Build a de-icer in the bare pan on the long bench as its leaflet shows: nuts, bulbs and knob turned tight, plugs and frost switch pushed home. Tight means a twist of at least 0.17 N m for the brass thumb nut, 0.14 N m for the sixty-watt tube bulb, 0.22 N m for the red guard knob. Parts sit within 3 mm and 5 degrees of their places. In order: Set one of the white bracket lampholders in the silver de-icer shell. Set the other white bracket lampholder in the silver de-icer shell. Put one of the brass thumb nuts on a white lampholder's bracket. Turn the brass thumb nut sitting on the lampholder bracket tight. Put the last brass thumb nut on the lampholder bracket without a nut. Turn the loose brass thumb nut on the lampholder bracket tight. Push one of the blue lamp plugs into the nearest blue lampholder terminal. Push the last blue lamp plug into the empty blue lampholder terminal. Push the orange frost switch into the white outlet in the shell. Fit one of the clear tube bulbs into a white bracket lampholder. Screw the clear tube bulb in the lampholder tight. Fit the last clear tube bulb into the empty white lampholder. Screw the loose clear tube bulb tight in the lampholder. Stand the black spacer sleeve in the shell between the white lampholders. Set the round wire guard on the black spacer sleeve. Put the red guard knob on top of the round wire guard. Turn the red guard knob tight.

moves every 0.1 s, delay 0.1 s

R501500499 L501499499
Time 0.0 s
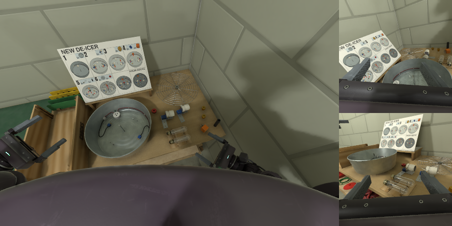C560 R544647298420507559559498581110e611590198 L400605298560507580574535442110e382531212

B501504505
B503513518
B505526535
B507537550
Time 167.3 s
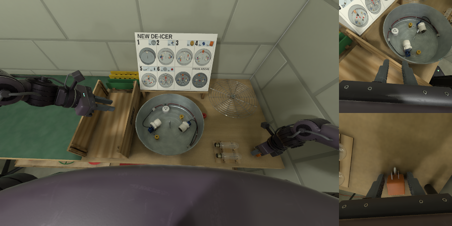C560 R621672294500600500593500537049e636553240 L445612326557576531547500412028e374555236

R500499500500500500460
R500499499500500500460
hold
hold
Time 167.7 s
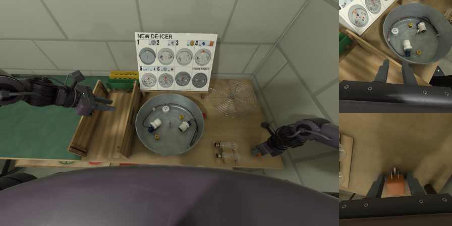C560 R621672294500600500593500537046e636553239 L445612326557576530547500412028e374555236

R500500499500500500461
hold
hold
hold
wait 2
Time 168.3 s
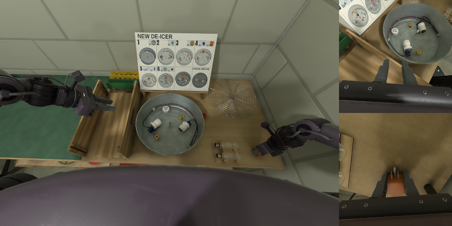C560 R621672294500600500593500537033e636553240 L445612326557576530547500412028e374555237

hold
R499477499500501500500
R499455499500502501500
R498448499500503502500
R495450499499504502500
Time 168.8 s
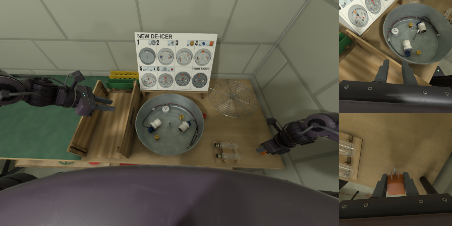C560 R620656294498600501594501535033e636553229 L445612326557576530547500412028e374555236

R489457502499507503500
R481464506498510504500
R472473508497513505500
R463480510497515506500
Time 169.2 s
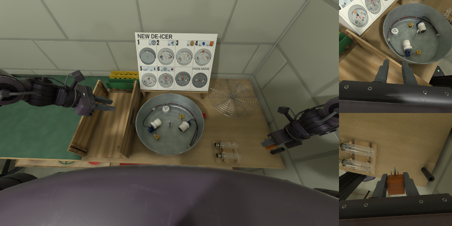C560 R612640296492600499598508520033e636553229 L445612326557576530547500412028e374555237

R456487512496518508500
R451492513495520509500
R448495514495521509500
R448495514494521509500
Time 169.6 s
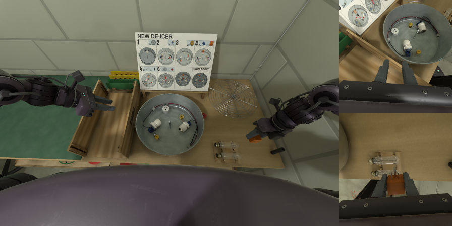C560 R591636302479598496597520490033e636551241 L445612326557576530547500412028e374555236

R448495514493521509500
R448494514492521509500
R448494514491521509500e494495534
R448494515491521508500e492496535 L504499498500500500505
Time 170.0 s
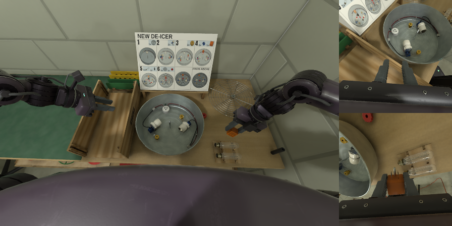C560 R568634309465593492585529457033e634549256 L445612326557576530547500412028e374555236

R449494515490520508500e489498535 L522498498500504500500
R449495514489520509500e487500533 L541498498501508499511
R450495515489520508500 L550498498501509498500
R450495515488519508500 L552497497501508498505
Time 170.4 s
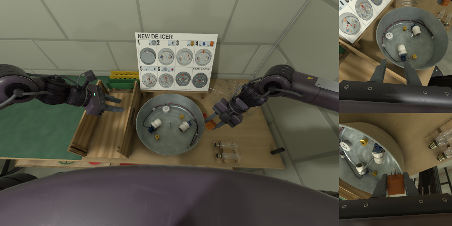C560 R545632315452587490564527429033e628549271 L460612326561575525539500408039e374550247

R449494515487519508500 L552497496501509497500
R449494514487519508500 L550497497501509497505
R449494514486518507500 L548499497501508497500
R451494514486516507500e477511528 L546501498502507497500e518487543
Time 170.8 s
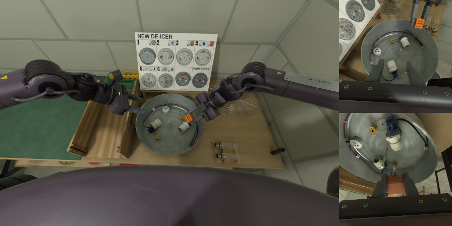C560 R521630322439578487539515409033e620554284 L482611325566573518526500404049e379544265

R458494512487514506500e479510522 L540506499502505498500
R467495510490512505500e483510517 L532510501501503498500
R477497506493508503500 L523512501
R487497503496504502500 L515512501
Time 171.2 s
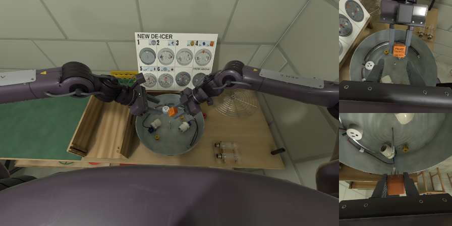C560 R506628326432572486522502402033e612558291 L497615325569571515521500402049e386542279

R494498500498502501500 L509509500
R499499499 L505505500
L503502500
hold
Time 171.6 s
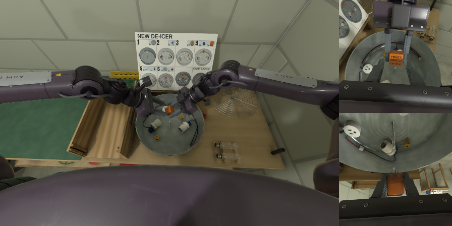C560 R504628327431571486520500402033e611558292 L500618326569571515521500402049e388543283

hold
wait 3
L499500499
R501500498
hold
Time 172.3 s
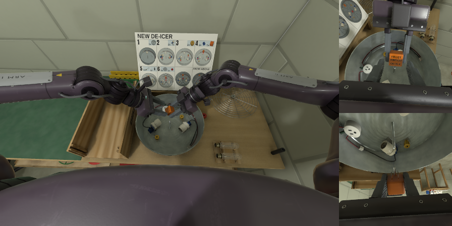C560 R504628327431571486520500402033e611558292 L499619326569571515521500402049e388543283

R501499499 L500499498
hold
L501500499
L507506500
L513511500
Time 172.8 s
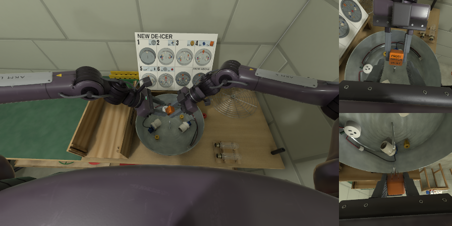C560 R505628327431571486520500402033e612558292 L500620326569571515521500402049e389543284

L513511500
L509508501
L505504499
hold
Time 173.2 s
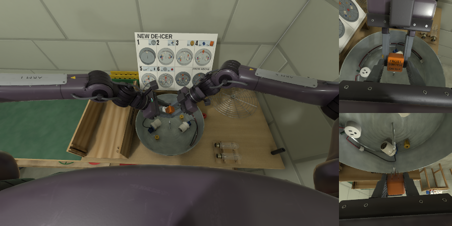C560 R504628327431571486520500402033e611558292 L504624326569571515521500402049e392545288

hold
L500499499500501500460
L500499500500501500460
L500499500500500500460
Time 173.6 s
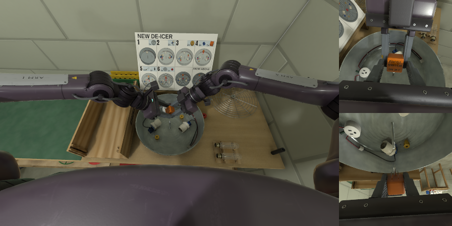C560 R504628327431571486520500402033e611558292 L505624327569571514520500402049e392545289

hold
hold
L500499498501500500464
hold
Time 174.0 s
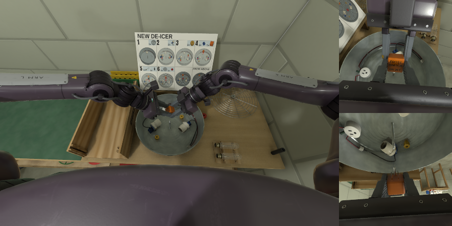C560 R504628327431571486520500402033e611558292 L504624327569571515521500402033e392545288

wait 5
R500500499500500500517
hold
hold
hold
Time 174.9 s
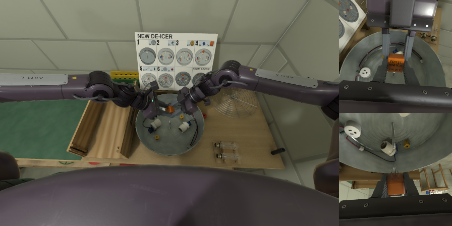C560 R504628327431571486520501402040e611558292 L505624326569571515521501402033e392545288

hold
R500499498
R507492499
R519480502
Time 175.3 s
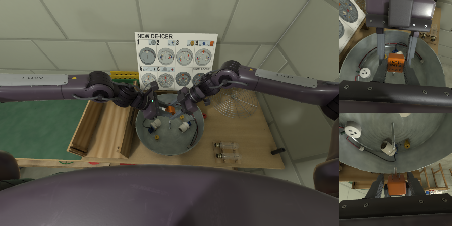C560 R505628327431571486520500402050e612558291 L505624326569571515520501402033e392545288

R528474503502498501500
R530476500506494500500
R530482496513488500500 L499505505494494504500
R530490492520481500500 L497513515483483510500
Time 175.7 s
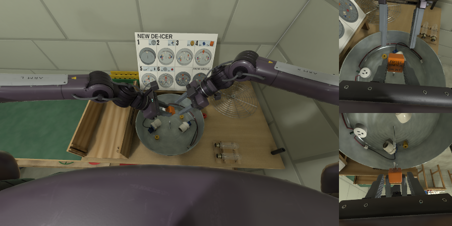C560 R517617328432572487526508404050e620552284 L504624327568571515522500402033e393545290

R530497488524475499500 L496518521477475514500
R531500486527471499500 L496520523476471516500e540492532
R531501485528468499500 L495519523479470517500e543493530
R531501484528467499500 L494518522482469517500e546497527
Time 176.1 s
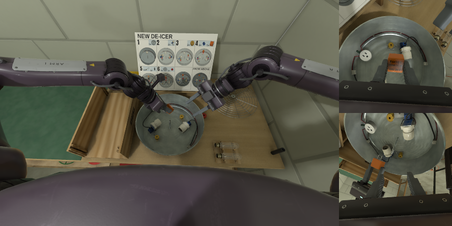C560 R530617323437577489560540431050e626548274 L502633337546588510559477423033e409542302

R530501483528467498500 L494518521484468517500
R529501483527467498500 L494518521487467517500
R529501484526466498500 L494518519490469517500
R530501485525466497500 L494519517493471516500
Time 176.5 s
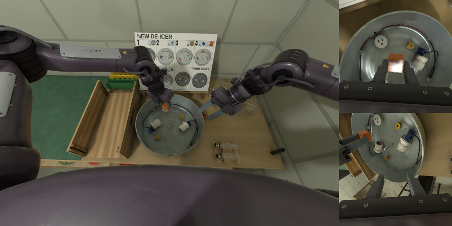C560 R544617316443582493582556490050e632546262 L500641347518598504593484466033e429544312

R530501485525465496500 L494519513496477513500
R529501485524464496500 L495518507498486508500
R528501484523464496500 L497514502499493504500
R528501484522464496500 L498509500
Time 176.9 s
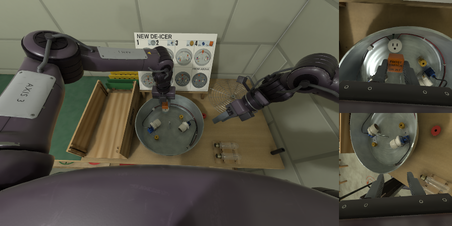C560 R558618310451587496573544553050e634548249 L498649352501600500600499495033e441549314

R529500484521463495500 L498505498
R529500485520463495500 L498502499500500500500
R527501487518466495500
R523501489515471495500
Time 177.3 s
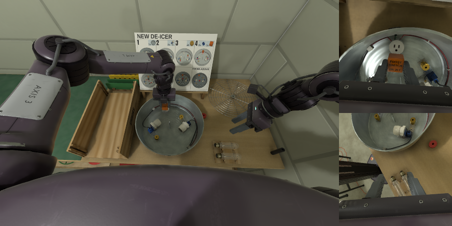C560 R571619304458591499532516593050e636550238 L498652352500600499600500497033e442550314

R516500491511478496500
R509500493506486498500
R504500496503492499500
L499499499
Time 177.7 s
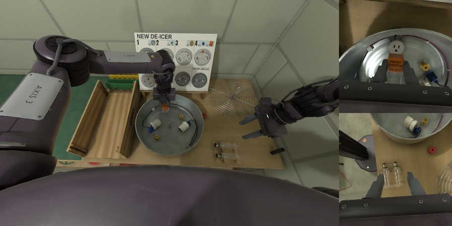C560 R578619301462592501504500600050e636551233 L498652352500600499600500497033e442550314

hold
hold
hold
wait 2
R498498498 L498499498
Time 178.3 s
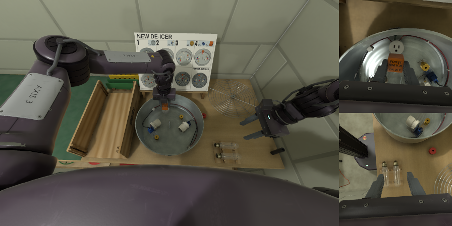C560 R578619301462593501503500600050e636551233 L498652352500600499600500497033e442550314

R497498499
R498499499
hold
hold
L500503505
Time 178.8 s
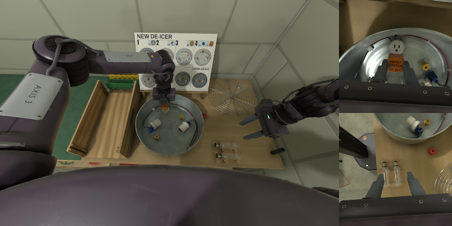C560 R578619301462593501503500600050e636551233 L498652352500600499600500497033e442550314

L500507511501500500500
L501509510
L500508507
L499504502
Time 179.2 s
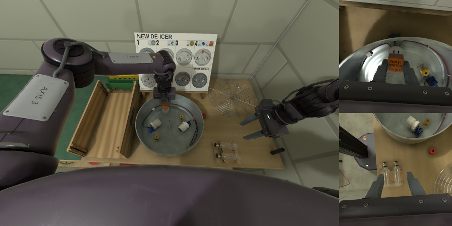C560 R578619301462593501503500600050e636551233 L498655356500600500600500497033e446553314

hold
L499499499
hold
hold
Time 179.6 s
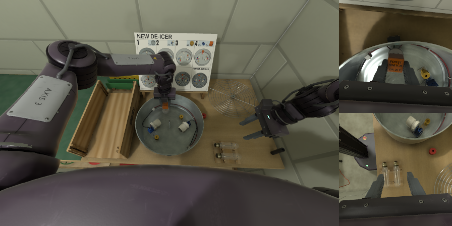C560 R578619301462593501503500600050e636551233 L498656357500600500600500497033e446553315

L499502499
L499505499
L498506498
L499505498
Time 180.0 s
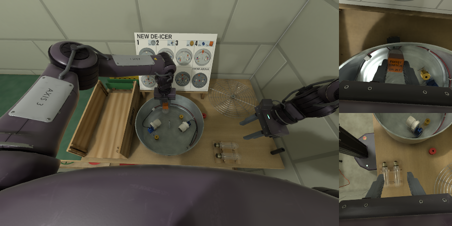C560 R578619301462593501503500600050e636551233 L498657357500600500600500497033e447554314

hold
L499501499
hold
hold
L499503499
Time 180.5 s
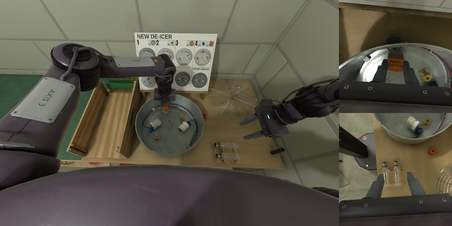C560 R578619301462593501503500600050e636551233 L498658357500600500600500496033e447554315

L499505499
L499507498
L499508498
L499508498
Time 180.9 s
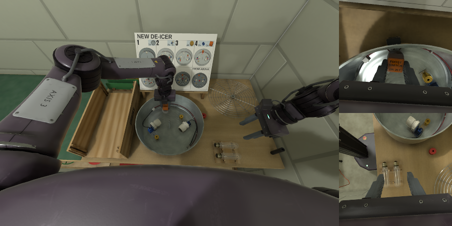C560 R578619301462593501503500600050e636551234 L498660357500600500600500496033e448556315

L499510498
L499511498
L499512499
hold
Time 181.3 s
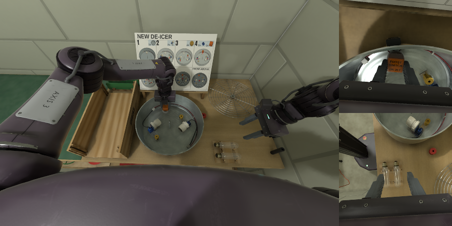C560 R578619301462593501503500600050e636551234 L498661358499600500600501497033e449557315

hold
hold
L499507498
L499504498
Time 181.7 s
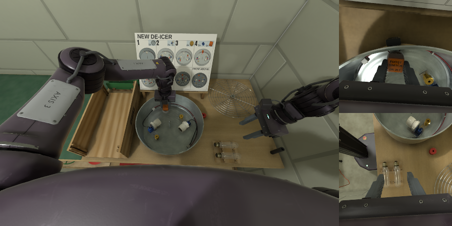C560 R578619301462593501503500600050e636551235 L498661358499600500600501497033e449557315

L499501498
L499499498
L499498498
hold
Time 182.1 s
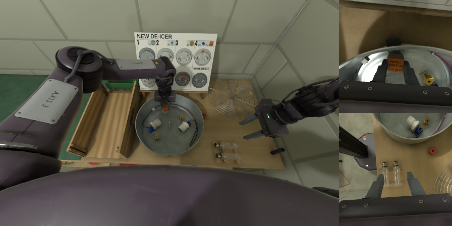C560 R578619301462593501503500600050e636551233 L498661357499600500600501497033e448556314

hold
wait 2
L499497498
hold
hold
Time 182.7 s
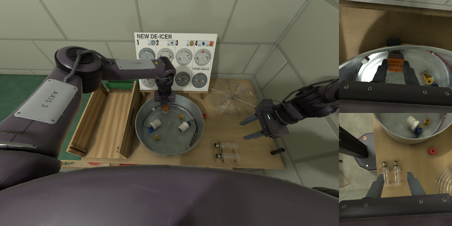C560 R578619300462593501503500600050e636551233 L498661356499600500600501496033e447556314

L499497498500500500513
hold
hold
hold
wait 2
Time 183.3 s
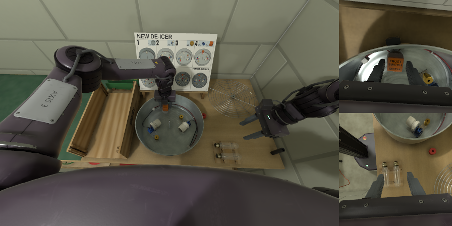C560 R578619301462593501503500600050e636551233 L498660357499600500600501496046e447556314

hold
hold
hold
hold
